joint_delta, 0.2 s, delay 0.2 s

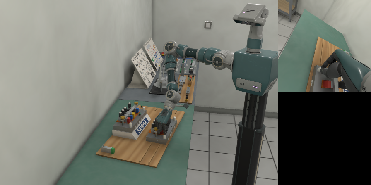R joints -1 93 -50 123 4 -28 85, 353 -343 78, 1 0 -100, 100 7 1, 0, tips 15 38 124, 17 48 125, 6 44 69, -10 41 61, -22 40 56. Torso joints 843. Base. Camera 1581 572 959, -69 -62 -38, -67 74 -1

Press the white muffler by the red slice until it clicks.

R499503497500503502500501t501508498i501494498m500500501r500500500l500500500 T499 B500500500
